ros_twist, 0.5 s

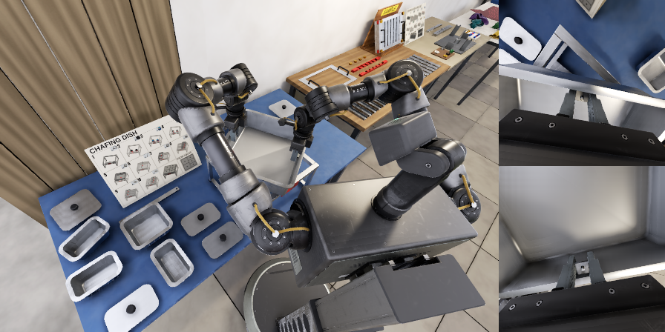R 427 51 290, 1 0 -100, 86 -51 1, 22. L 560 277 291, 0 -1 -100, 86 -51 0, 22. Base. Camera -144 383 987, 60 -16 -78, -17 -98 7

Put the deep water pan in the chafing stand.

right_twist: {linear: {x: -0.072, y: 0.064, z: -0.007}, angular: {x: 0.00, y: -0.01, z: -0.83}}
right_gripper: {position: 0.009}
left_twist: {linear: {x: 0.084, y: -0.084, z: -0.005}, angular: {x: 0.01, y: 0.00, z: -0.82}}
left_gripper: {position: 0.009}
cmd_vel: {linear: {x: 0.000, y: 0.000}, angular: {z: 0.000}}
